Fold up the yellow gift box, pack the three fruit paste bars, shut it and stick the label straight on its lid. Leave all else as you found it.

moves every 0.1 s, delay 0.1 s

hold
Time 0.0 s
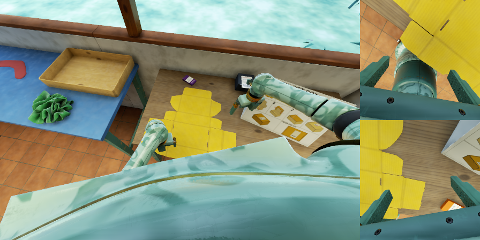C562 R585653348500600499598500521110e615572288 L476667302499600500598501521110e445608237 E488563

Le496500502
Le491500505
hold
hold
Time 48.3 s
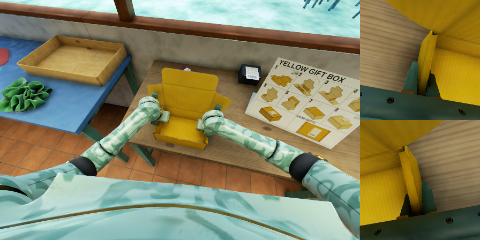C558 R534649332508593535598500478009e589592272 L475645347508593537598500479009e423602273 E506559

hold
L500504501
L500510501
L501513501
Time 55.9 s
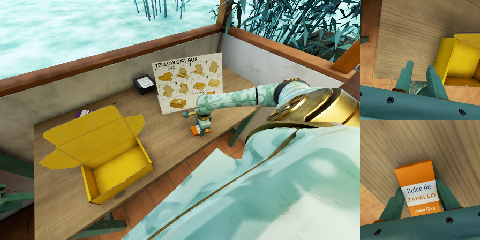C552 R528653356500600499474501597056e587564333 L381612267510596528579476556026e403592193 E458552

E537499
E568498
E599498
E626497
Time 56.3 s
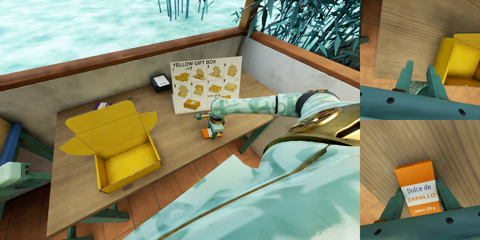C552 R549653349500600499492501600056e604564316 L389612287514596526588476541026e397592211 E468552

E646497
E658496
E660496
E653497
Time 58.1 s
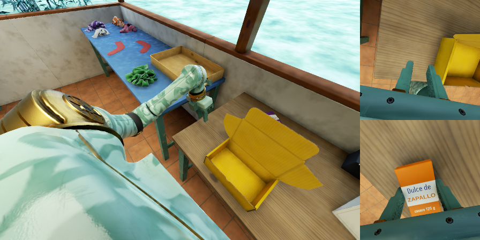C550 R621646210499600499596501529056e601560148 L527612354528596491559476423026e453593329 E546550

R482468534500514500500
R478475541500517500500
R476478544500518500500
R475479545500519501500
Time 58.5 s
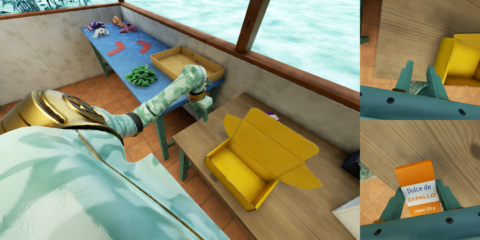C550 R614632224500600500600500510056e604562154 L527612354528596491559476423026e454593329 E546550

R474481545500519501500
R473484546500519500500e506518545
R472489546500519500500
R471493546501520501500
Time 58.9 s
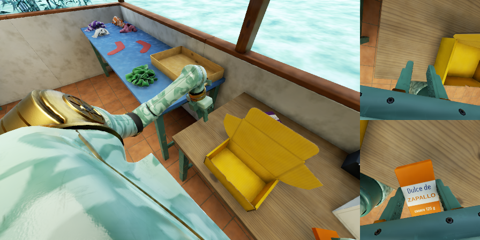C550 R603624244500600499598500482056e608570172 L527612354528596492559476423026e454593329 E546550

R470497546501520500500
R469501545500519500500
R469504544500518500500
R469505545501519500500e486510549
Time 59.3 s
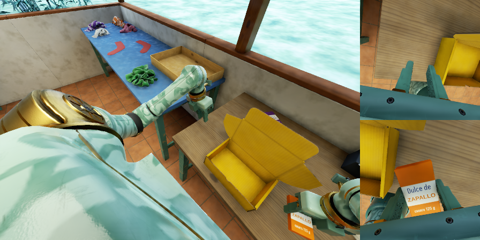C550 R590623264500600499589500454056e608575194 L527612354528596492559476423026e454593329 E546550

R469505544501519501500e483510547
R469506543501518501500e480507546 Le502502498
R470511542501518500500e476507543
R473518538501516500500
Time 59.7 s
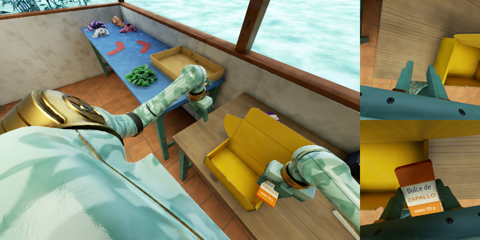C550 R577626283500600499573500432056e601578216 L527612354528596492559476423026e454593329 E546550

R483529524501510500500
R493538511501505500500
R498542502
R500539499
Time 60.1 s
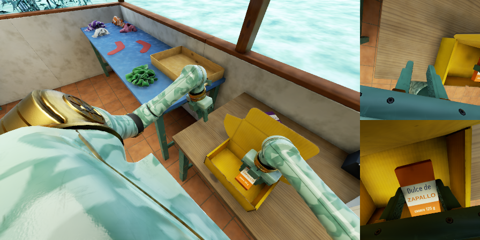C550 R569638295500600499561499420056e590583226 L527612354528596491559476423026e454593329 E546550

R500531498
R501523498501500500514
R501513498
R501505499
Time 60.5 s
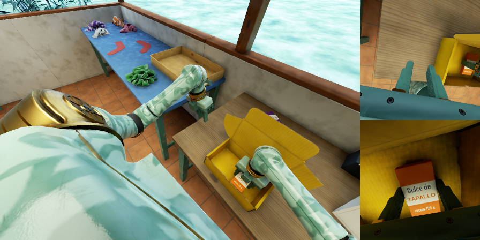C550 R569651295500600500560500420070e586588225 L527612354528596491559476423026e454593329 E546550

hold
hold
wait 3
R501500499
hold
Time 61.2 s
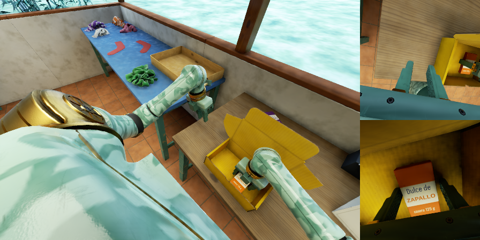C550 R569653295500600500560500420070e585589225 L527612354528596491559476423026e454593329 E546550

hold
hold
R500479500
R500457500
R501448499500500500500
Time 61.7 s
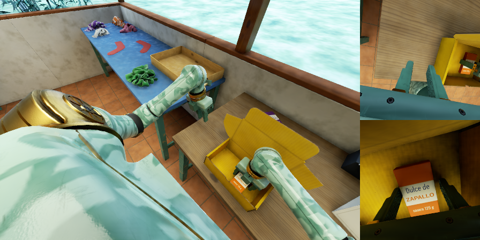C550 R569649295500600500560500420070e586588225 L527612354528596491559476423026e454593329 E546550

R501450497500501500500
R507451490501505499500
R514453482502509498500
R520457474504512498500
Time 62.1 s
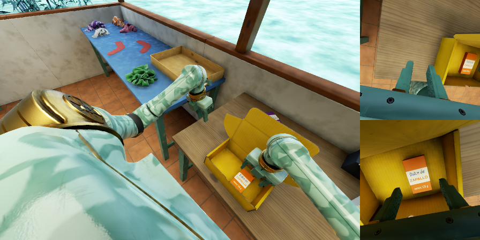C550 R571628293501600501558501418070e595579224 L527612354528596491559476423026e454593328 E546550

R523460469505513497503
R524461467504514496500
R524460467504515496500e525471468
R524460467505515497500e521471466
